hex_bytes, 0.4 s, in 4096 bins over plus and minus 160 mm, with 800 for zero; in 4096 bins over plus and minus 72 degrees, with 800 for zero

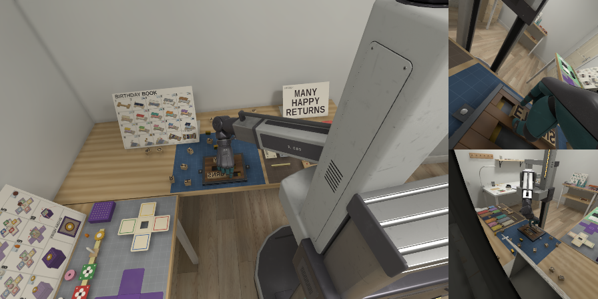R -39 813 629, 0 100 -1, 5 -1 -100, 12, tips 16 25 122, 15 71 123, 7 34 80, -9 31 76, -18 32 66. Base. Camera 848, -6 72 69, 100 8 0

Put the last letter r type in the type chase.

7AB7FB6CD80380186FCB07FF7BC80C80082F8027F582084A8008008007FE802828800800800
